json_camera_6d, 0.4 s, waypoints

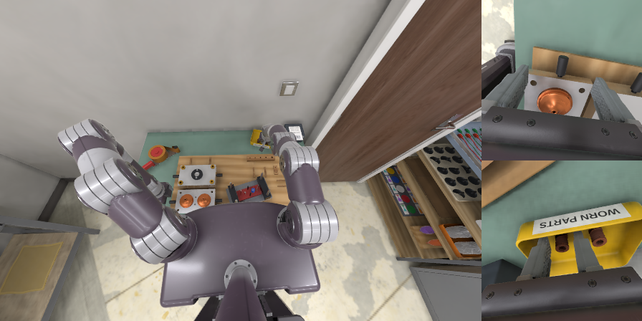R 172 -124 1094, 9 17 98, -97 -22 12, 36. L -377 201 838, 0 49 87, -3 -87 49, 94. Base. Camera 923, 0 -49 -87
{"right": {"position": [0.172, -0.124, 1.094], "rotation": [-0.241, 0.960, -0.142, -0.967, -0.225, 0.123], "gripper": 0.036}, "left": {"position": [-0.377, 0.201, 0.838], "rotation": [-0.999, 0.028, -0.021, -0.035, -0.873, 0.486], "gripper": 0.094}, "base": [0.000, 0.000, 0.000]}

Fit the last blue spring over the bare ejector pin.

{"right": {"position": [0.177, -0.144, 1.034], "rotation": [-0.079, 0.983, -0.165, -0.995, -0.069, 0.065], "gripper": 0.036}, "left": {"position": [-0.377, 0.202, 0.838], "rotation": [-0.999, 0.028, -0.021, -0.034, -0.873, 0.486], "gripper": 0.094}, "base": [0.000, 0.000, 0.000]}
